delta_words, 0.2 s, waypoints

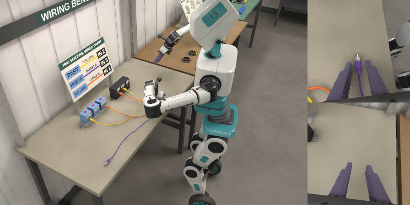R 25 1096 1864, -43 87 25, 50 0 87, 34. L 36 1226 1539, 21 86 47, 91 0 -42, 33. Base. Camera 2106, 0 62 78, 100 0 0

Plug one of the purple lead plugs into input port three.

R down 1 tipaway 0 L down 5 tipaway 0 B500500500
